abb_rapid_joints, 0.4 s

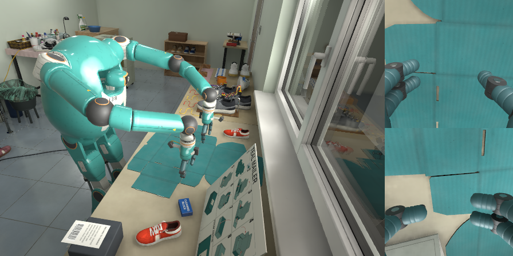R joints 77 40 -71 59 89 -75 -58, 580 -183 828, -1 14 -99, 0 99 14, 46, tips 0 -33 129, 12 31 131, -12 31 131. L joints 86 29 -83 53 -89 75 -49, 582 119 823, 0 1 -100, 1 -100 -1, 71, tips 0 45 146, 12 -43 147, -12 -43 147. Torso joints 482. Base. Camera 800 -933 1476, -23 84 -49, 95 30 6
T_ROB_R: MoveAbsJ [76.9,40.3,-70.5,58.8,89.1,-75.4,-58.2], vmax, fine, tool0;
T_ROB_R: g_MoveTo 46.3;
T_ROB_R: Set_thumb [0.0,-32.6,129.1];
T_ROB_R: Set_index [11.5,30.8,130.6];
T_ROB_R: Set_middle [-11.5,30.8,130.6];
T_ROB_L: MoveAbsJ [85.5,29.2,-83.4,52.6,-89.5,74.9,-48.8], vmax, fine, tool0;
T_ROB_L: g_MoveTo 70.9;
T_ROB_L: Set_thumb [0.0,44.6,145.8];
T_ROB_L: Set_index [11.5,-43.5,146.7];
T_ROB_L: Set_middle [-11.5,-43.5,146.7];
Set_torso [482.1];
Set_base [0.0,0.0,0.0];

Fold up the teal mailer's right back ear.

T_ROB_R: MoveAbsJ [74.8,34.7,-72.5,48.5,89.3,-71.0,-64.0], vmax, fine, tool0;
T_ROB_R: g_MoveTo 46.6;
T_ROB_R: Set_thumb [0.0,-32.4,129.9];
T_ROB_R: Set_index [11.5,31.1,130.5];
T_ROB_R: Set_middle [-11.5,31.1,130.5];
T_ROB_L: MoveAbsJ [82.5,24.2,-84.1,44.4,-90.3,71.6,-52.5], vmax, fine, tool0;
T_ROB_L: g_MoveTo 70.8;
T_ROB_L: Set_thumb [0.0,45.0,146.0];
T_ROB_L: Set_index [11.5,-43.6,146.5];
T_ROB_L: Set_middle [-11.5,-43.6,146.5];
Set_torso [483.0];
